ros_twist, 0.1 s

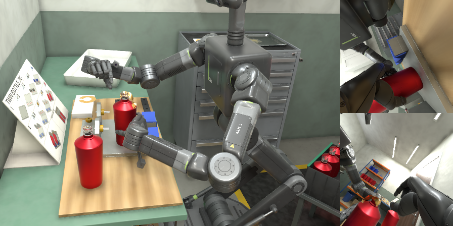R 498 1 263, -22 86 -46, -11 45 89, 8, tips 15 31 125, 16 63 126, 6 44 75, -10 40 66, -21 39 60. L 447 58 97, 51 -79 -34, 84 54 2, 71, tips 16 -9 125, 22 -94 126, 5 -95 125, -12 -95 121, -28 -102 104. Base. Camera 554 1194 762, -21 -86 -46, -98 21 5

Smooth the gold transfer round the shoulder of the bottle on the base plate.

right_twist: {linear: {x: -0.031, y: -0.038, z: -0.034}, angular: {x: 0.07, y: 0.00, z: 0.07}}
right_gripper: {position: 0.008}
right_thumb: {thumb_x: 0.000, thumb_y: 0.000, thumb_z: 0.000}
right_index: {index_x: 0.000, index_y: 0.000, index_z: 0.000}
right_middle: {middle_x: 0.000, middle_y: 0.000, middle_z: 0.000}
right_ring: {ring_x: 0.000, ring_y: 0.000, ring_z: 0.000}
right_little: {little_x: 0.000, little_y: 0.000, little_z: 0.000}
left_twist: {linear: {x: 0.000, y: 0.000, z: 0.000}, angular: {x: 0.00, y: 0.00, z: 0.00}}
left_gripper: {position: 0.056}
left_thumb: {thumb_x: 0.000, thumb_y: 0.000, thumb_z: 0.000}
left_index: {index_x: 0.000, index_y: 0.000, index_z: 0.000}
left_middle: {middle_x: 0.000, middle_y: 0.000, middle_z: 0.000}
left_ring: {ring_x: 0.000, ring_y: 0.000, ring_z: 0.000}
left_little: {little_x: 0.000, little_y: 0.000, little_z: 0.000}
cmd_vel: {linear: {x: 0.000, y: 0.000}, angular: {z: 0.00}}
